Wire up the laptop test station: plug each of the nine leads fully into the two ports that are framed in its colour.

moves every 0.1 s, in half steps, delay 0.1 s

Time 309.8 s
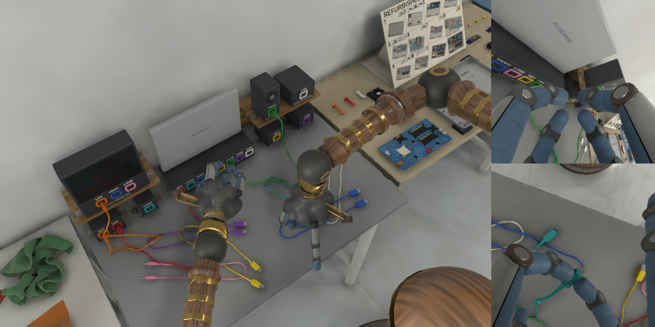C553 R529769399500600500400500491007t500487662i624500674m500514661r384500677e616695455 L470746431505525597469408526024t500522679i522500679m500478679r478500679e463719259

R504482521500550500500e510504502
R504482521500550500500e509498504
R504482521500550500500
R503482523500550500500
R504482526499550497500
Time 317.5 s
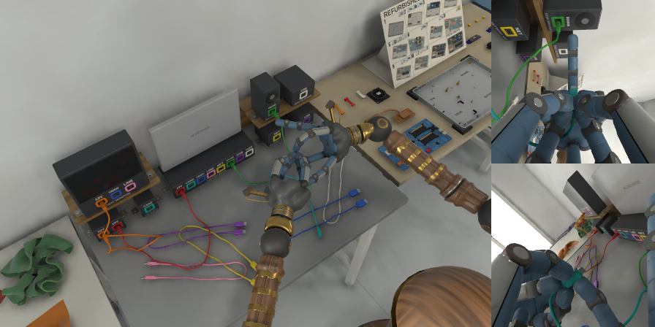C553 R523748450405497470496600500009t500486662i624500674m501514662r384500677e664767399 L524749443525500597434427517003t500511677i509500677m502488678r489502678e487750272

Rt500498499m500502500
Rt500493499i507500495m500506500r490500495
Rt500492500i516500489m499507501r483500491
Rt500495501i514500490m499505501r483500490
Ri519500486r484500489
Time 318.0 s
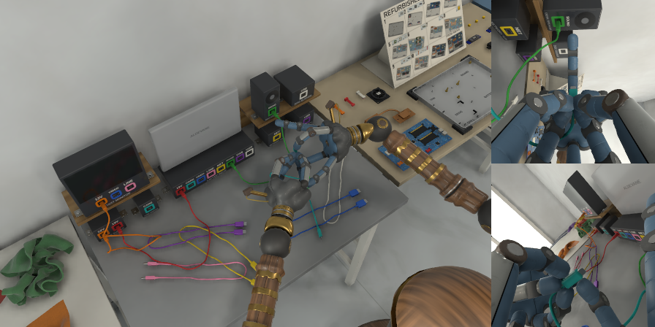C553 R523748449405497470496600500021t500479662i625500673m501520662r376500673e664767399 L524749443525499597434427517003t500511677i509500677m502488678r489502678e487750272

Rr487500490
Ri510500492r490500493
Ri505500496r494500496
Ri504500497r496500497
hold
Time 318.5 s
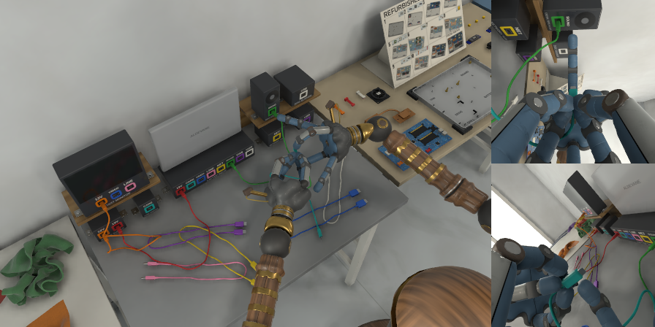C553 R523748450405497470496600500025t500478663i643500660m500522662r356500659e664767399 L524749443525499597434427517003t500511677i509500677m502488678r489502678e487750272

hold
hold
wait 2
R502498496
hold
hold
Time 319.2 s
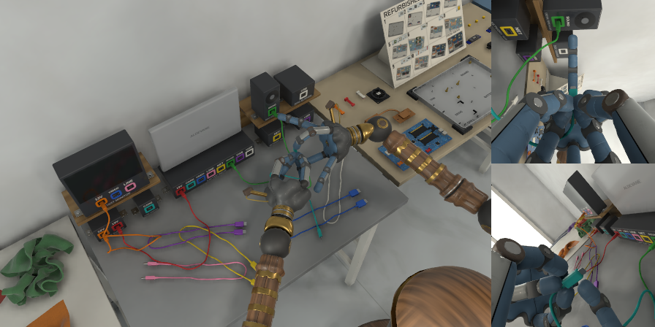C553 R523748449405497470496600500025t500478663i646500658m500522662r355500659e664767399 L524749443525499597434427517003t500511677i509500677m502488678r489502678e487750272

hold
R512500503
R524500504 L499500497
R531500503501500494500 L485504493498498504500
R529498500504500486500 L469508491496496509500
R525498494509500475500e530486527 L457512487493492521500
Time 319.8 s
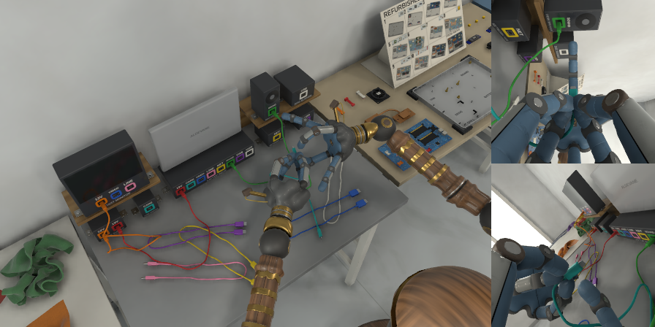C553 R527749450405498470498600500025t500478663i646500658m500522662r355500659e666768397 L522749442525500597434427517003t500511677i509500677m502488678r489502678e486749271

R520498489512498464500e537474550 L452514485490490533500
R518498489513492456500t500502499i498500501m500497498r500500499e536454580 L448518483486488542500
R516500485516484455500t500500501i501500500m500500501r499500499e530436608 L446522484482486545500
R513500486517476457500t500502499i499500501m500496498r499500499 L439524486482486545500
R511500485518470460500t500500501i502500499m500501501r495500496 L436524487482488545500
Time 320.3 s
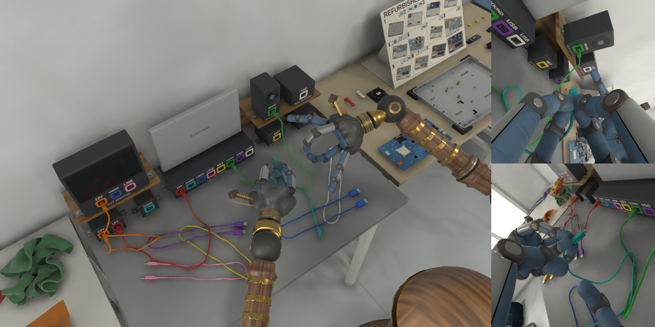C553 R533750447414538465535593515023t500478663i645500658m500521662r358500661e675754419 L506756438510520598462410522003t500511677i509500677m502488678r489502678e489750265

R507500484518464464500 L434526486482488545500e478482501
R505500480519462467500r497500497 L432528485482488545500e477482503
R505502480522460470500 L432528485480488544500e475480506
R505502480522460475500 L434530486480490544500e463468514
R504500482523460478500 L433532488480490544500e463468519
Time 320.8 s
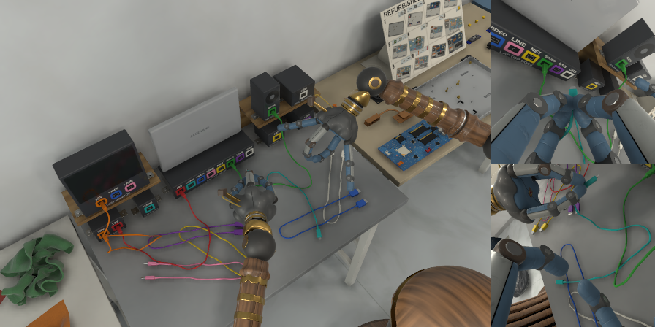C553 R535752442446569451550572547024t500479663i646500657m500522662r354500657e666731444 L486764434488537592499407537003t500511677i509500677m502488678r489502678e481743266

R504502482525458478500 L434534490478490543500e460466526
R504504477527458479500 L437532494477492542500e454460534
R504504476528460482500 L436532495477492542500e463468538
R504504476531460485500 L440534497477490542500e469472545
R504506476533460486500 L441534500477490542500e459458556
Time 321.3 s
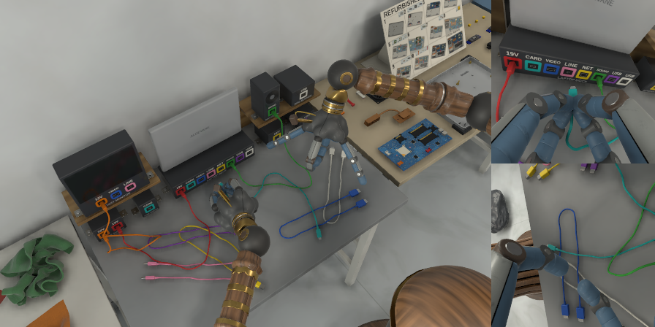C553 R537754438477587456539550578024t500479663i646500657m500522662r354500657e654717454 L468774432466545583528421554003t500511677i509500677m502488678r489502678e472736271

R505506474532460488500 L440536506480492535500e466464557
R503506473532460492500 L441536513484496526500e482482549
R503506473532458497500 L458532516492498514500e494496537
R506506472531458499500 L470524517e500502529
R507508470527456499500 L484512515e501502522
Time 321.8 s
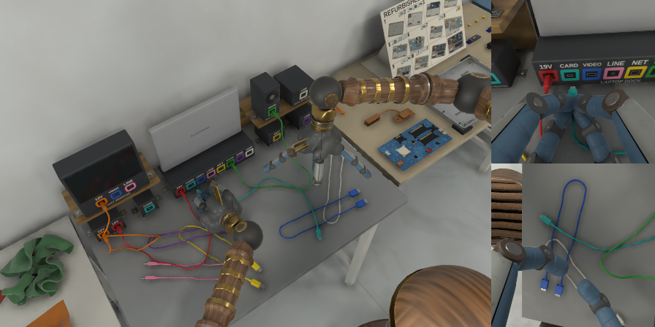C553 R538757432498598481506520598024t500479663i646500657m500522662r354500657e642704459 L451784434449545573545441568003t500511677i509500677m502488678r489502678e466729283

R507510470522454501500 L495502511e499500517
R507512470516452503500 L499498506e499500513
R507514470509450504500 Le500500509
R504514471504448502500
R506514472500448500500 L503498499
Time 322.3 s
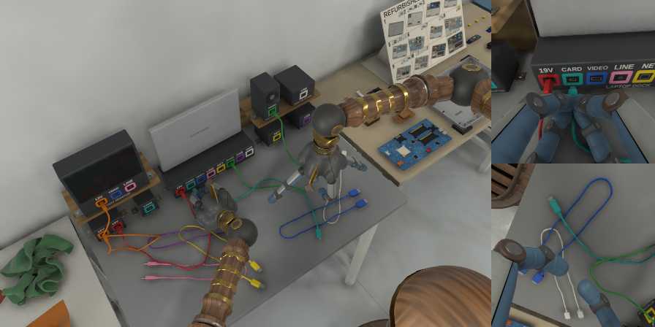C553 R540760424500600500461500592024t500479663i646500657m500522662r354500657e637699460 L448786437449545573544441568003t500511677i509500677m502488678r489502678e466729285

R506514472500450500500e493494501
R503514473499450502500e490488502
R504516476500448500500
R504516476500448500500
R504516476500448500500
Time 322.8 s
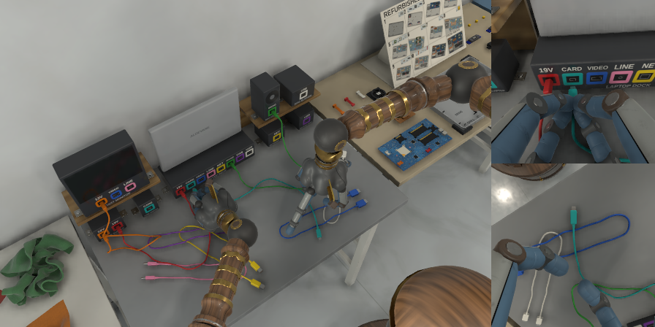C553 R540765417500600500421500561024t500479663i646500657m500522662r354500657e635696460 L448786437449546573544441568003t500511677i509500677m502488678r489502678e466729285

R504516477500448500500
R503518479498448499500e491494500
R505520480498450499500e491494500
R505524480499454502500e492498499
R502528481499462502500
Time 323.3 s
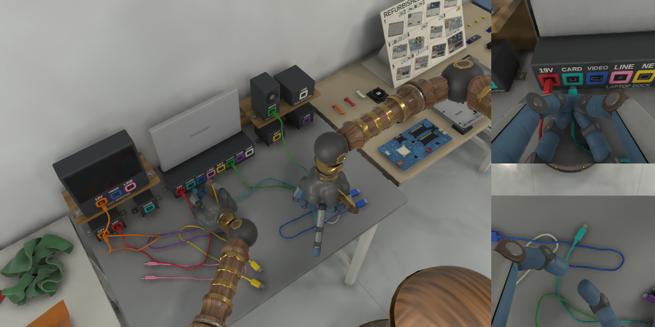C553 R541770411500600500401500515024t500479663i646500657m500522662r354500657e632695460 L448786437449546573544441568003t500511677i509500677m502488678r489502678e466729285

R502530486500476500500
R504532491500488500500
R502520495
hold
hold
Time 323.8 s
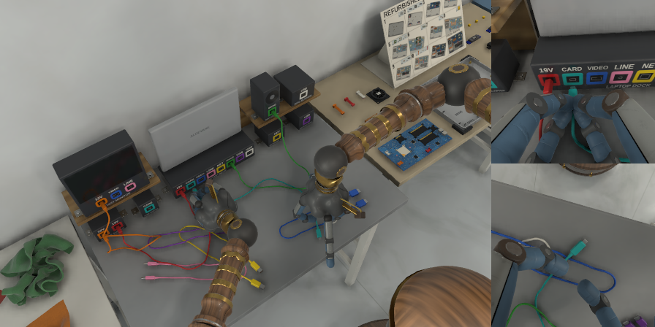C553 R541778408500600500400500494024t500479663i646500657m500522662r354500657e631698459 L448786437449546573544441568003t500511677i509500677m502488678r489502678e466729285

hold
L501496503498500504500
L499494506495500506500
L499494506494500508500
L499496506497502507500
L497496507498500505500
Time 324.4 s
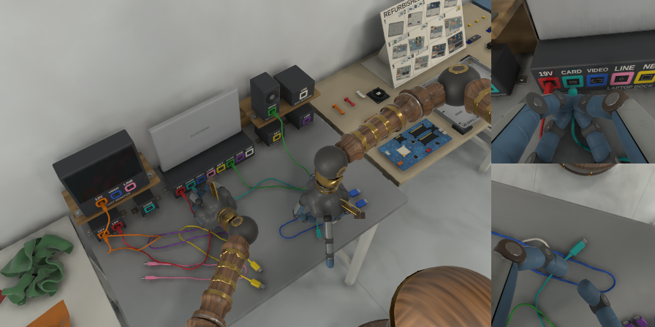C553 R541778408500600500400500494024t500479663i646500657m500522662r354500657e631698459 L448785438447546572547445569003t500511677i509500677m502488678r489502678e465728288

L497496507499500502500
L499498506
hold
L501498503
L499500502
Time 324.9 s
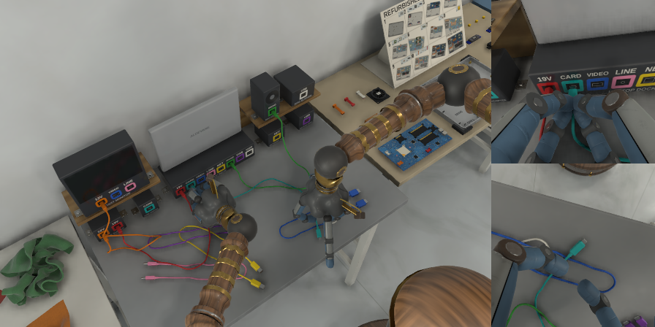C553 R541778408500600500400500494024t500479663i646500657m500522662r354500657e631698459 L447785439447545572548446570003t500511677i509500677m502488678r489502678e464727290

hold
L501498503
hold
hold
L498496504
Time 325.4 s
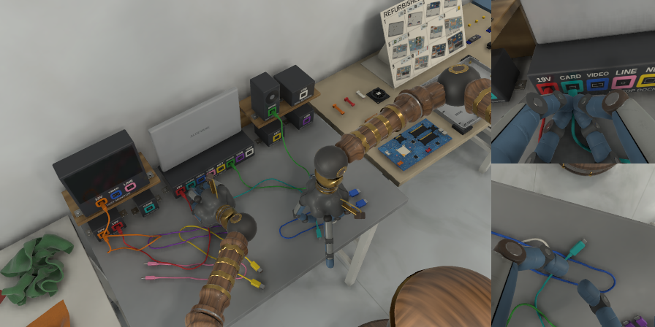C553 R541778407500600500400500494024t500479663i646500657m500522662r354500657e631698459 L446785440447545572548446570003t500511677i509500677m502488678r489502678e464727290

L498496505
hold
hold
L495498506
L492498512
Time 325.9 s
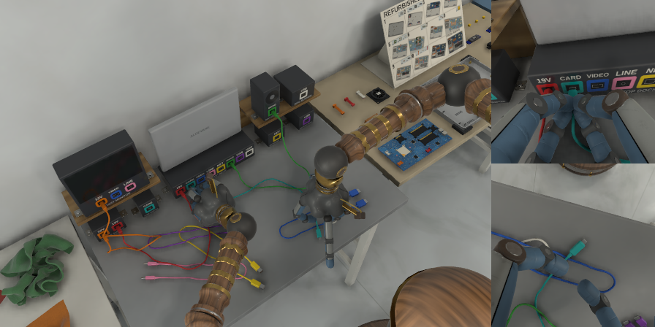C553 R541778407500600500400500494024t500479663i646500657m500522662r354500657e631698459 L446785440447545572548446570003t500511677i509500677m502488678r489502678e464727291

L492496514
L491496516
L487496518
L487498518
Lt500486491
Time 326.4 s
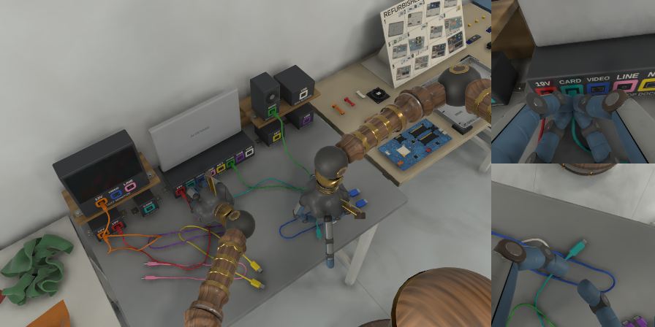C553 R541778407500600500400500494024t500479663i646500657m500522662r354500657e631698459 L445785442447546571548447570004t500511677i509500677m502488678r489502678e463726293

L490496513
L495496506
L498496499
L501496498e505508498
L503496499e506508501
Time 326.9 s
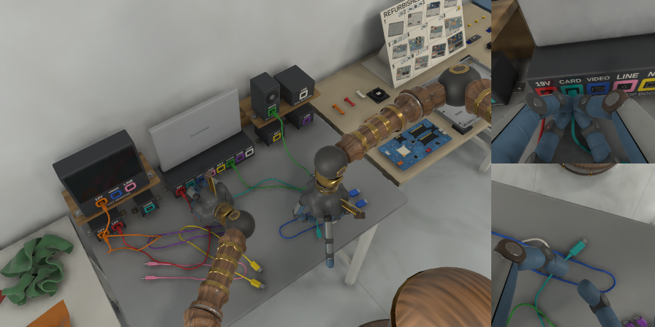C553 R541778408500600499400500494024t500479663i646500657m500522662r354500657e631698459 L445785441447546571548447570003t500511677i508500677m502488678r489502678e463726292

L503496499
hold
hold
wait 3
L501496498
hold
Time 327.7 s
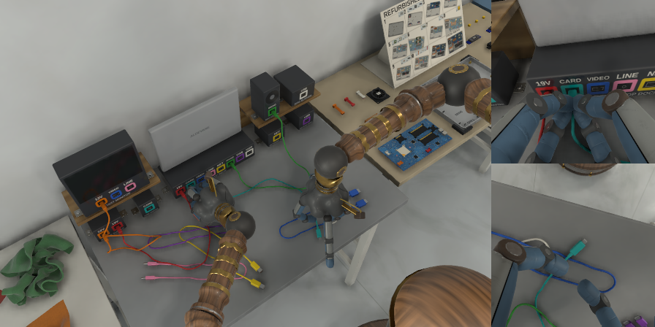C553 R541778408500600499400500494024t500479663i646500657m500522662r354500657e631698459 L446785441447545572548446569003t500511677i508500677m502488678r489502678e464727292

hold
R502518490502498501500 L499496502495500498500i478500485r525498483e486478518
R502538481 L498494504490500493500t500493495i487500491m498517489r516498489e473456530
R501552483500498500500 L498494505488500492500t500505500i504500498m498500497r499498497e469444534
R502556490 L498494505486500492500t500514502i516500502m498488501r487498501e469440539
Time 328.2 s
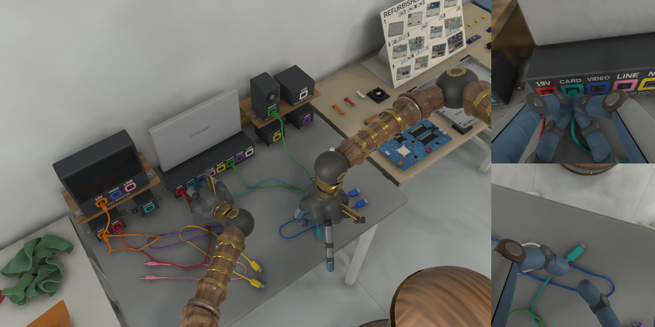C553 R541784405500600500400500493024t500479663i646500657m500522662r354500657e629701457 L445785441449550569546448572004t500511677i509500677m502488678r488502678e460719295

R502550495 L498494504486500492500t500514502i517501502m498486501r485497501
R503538497 L501494503486500492500t500510502i513500503m499486502r486498502
R503524497 L504492500490500493500m499489501r494500501e485458528
R503514499t500503500m500498501 L503490497494500495500i502500501e486460522
R502506501t500505500m500496501 L505486494m500495501r501500500e490472513
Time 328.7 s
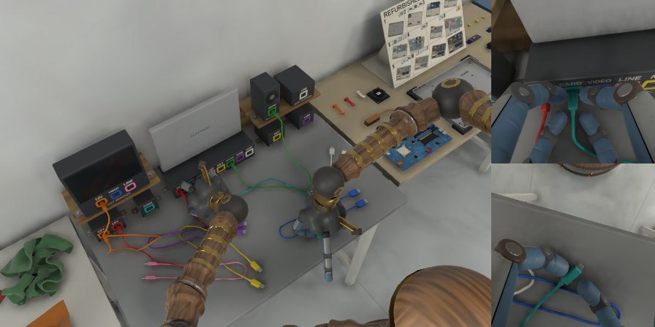C553 R541795404500600500400500493024t500479663i646500657m500522663r354500657e629707455 L445784442452561564543453577034t500526679i525500678m499472678r473500679e454707301

R503502499t500505500m500495500 L509480489
Rt500505500m500495500 L514470482m501499501r501500500
Rt500505500m500495500 L521464477503500497500m501503500
Rt500505500m500495500 L528454473513500486500m500505500
Rt500500499m500499499r501500501 L532448473520500476500t500497500i497500500m500503499r502500500
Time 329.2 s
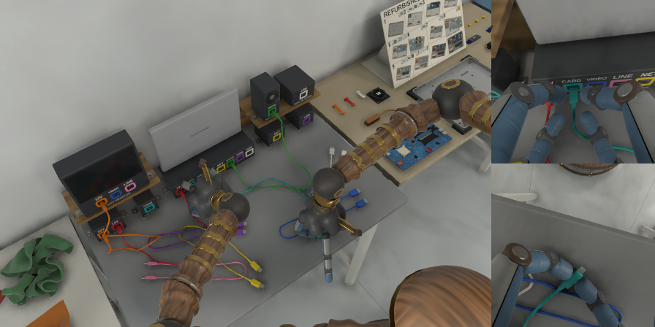C553 R541796404500600500400500493010t500486663i646500657m500516663r354500657e630707455 L448777438454561565541450576036t500526679i526500679m500470679r474500679e452704294

Rt500502497i497500502m500495496r504500504 L531448475526502468500t500496500m500506500r504500500
Rt500504495i493500506m500492493r507500506 L531450481531502461500t500498499i497500499m500504499r503500499e514530416
R502494501i493500506r508500506 L532450483532502458500t500496498i493500497m500509497r508500497
R502484501t500505497i492500506r508500506 L531450485532502458500t500501500i499500500m500501500r501500500
R502478501i492500506m500493496r508500506 L532450488532504458500t500497499i496500498m500504498r504500498
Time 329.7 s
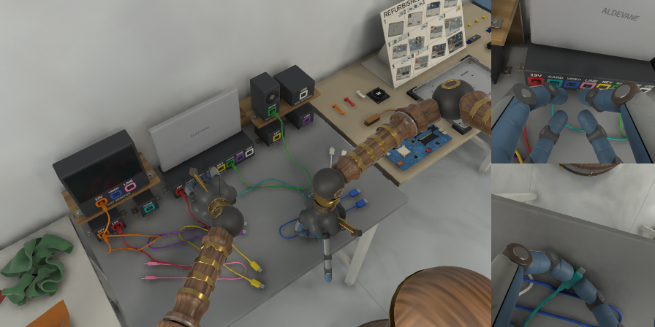C553 R541795404500600500400500493008t500487661i640500663m500515661r362500664e630706455 L457763432475554580519421559023t500522678i520500677m500479678r480500677e456710273

R503476499i492500506r508500505e498486505 L532454488530504457500t500495498i493500497m500507497r506500497
R503468499i492500505r508500505e497480507 L528456491529504456500t500492496i489500494m500511494r510500494
R503460499i492500505r508500505e497480507 L525460494528506458500i492500496r508500496
R503456499i492500505r508500505e497480507 L522466495524506461500t500505503i508500504m500493504r493500504
R503458499i492500505r509500505e497480507 L520472496522506466500r490500506
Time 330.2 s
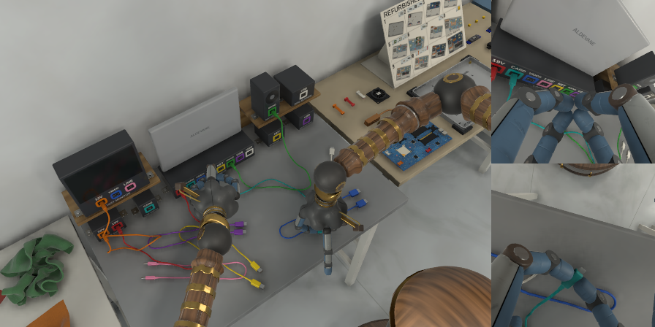C553 R541786404500600500400500493008t500487662i627500671m500515662r373500671e629701457 L466751430497536593485407535008t500515674i512500673m500487673r488500673e461715260

R503466499r508500504 L517476497516506474500
R502476501 L514480498510504483500
R504486502i499500500r505500502 L512488499
hold
hold
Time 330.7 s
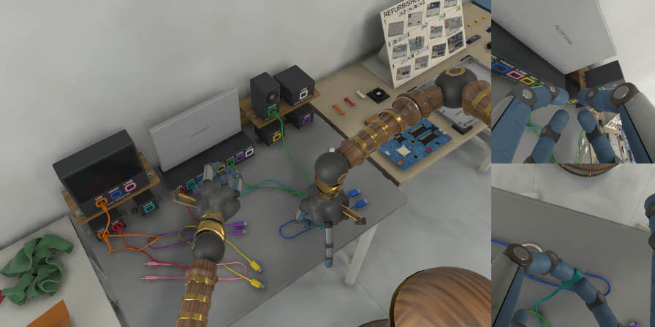C553 R541780404500600500400500493008t500487662i620500676m500515662r382500676e629699458 L469746430505525597469408526024t500522679i522500678m500478679r478500679e461714258

R501500498i498500501
hold
hold
L504498500
L506498501
hold
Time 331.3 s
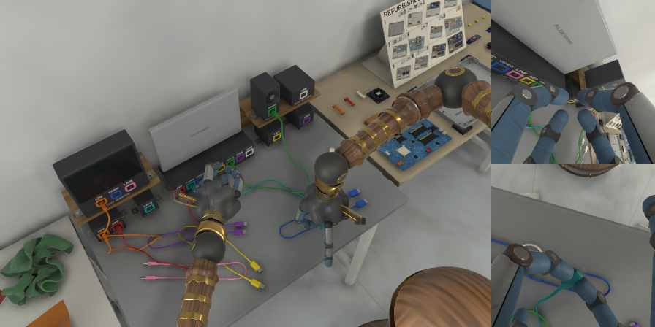C553 R541780404500600500400500493008t500487662i618500676m500515662r384500677e629699458 L469746430505525597470408526024t500522679i522500678m500478679r478500679e461714259

hold
hold
R501478503500502500500t500507495m500488492r498500499
R499460506501506498500t500510493m500485489
R495456511500516491500i499500500m500485488r499500500
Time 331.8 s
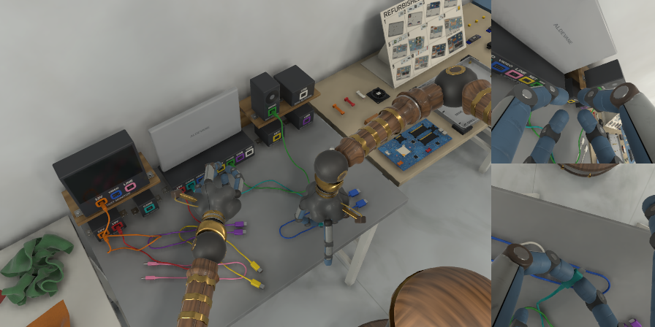C553 R540777405500600500400500494008t500487662i618500676m500514662r384500677e629698458 L469746430505525597470408526024t500522679i522500678m500478679r478500679e461714259

R492462514498528484500m500484489r501500500e464476497
R490470517498538479500i499500500
R490476517497542477500i498500500
R492482518494544475500
R492484518491546476500
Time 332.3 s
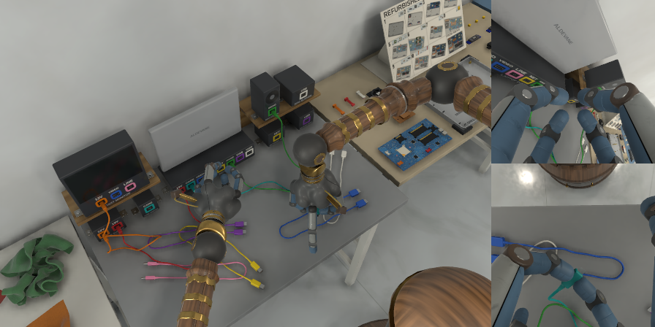C553 R538768409519598493407520530007t500487662i615500677m500514662r385500677e619694457 L469746430505525597470408526024t500522679i522500678m500478679r478500679e461714259

R492486518491544476500
R492486518488544477500e476502489
R491486520487544481500e485494495
R490488522486544483500e488480501
R490490522483544484500e493488501
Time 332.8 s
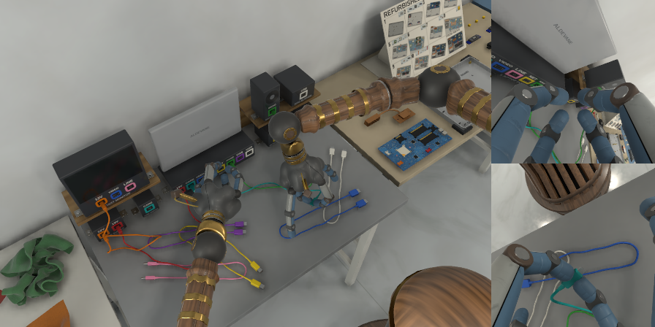C553 R535764414532590470434544561007t500487662i615500677m500514662r385500676e615692455 L469746430505525597470408526024t500522679i522500678m500478679r478500679e461714259

R491490525481544485500e499508497
R491490525480544487500e506522496
R492492523479544488500e512526497
R492492523478544490500e516526498
R494494524477544492500 L503498499
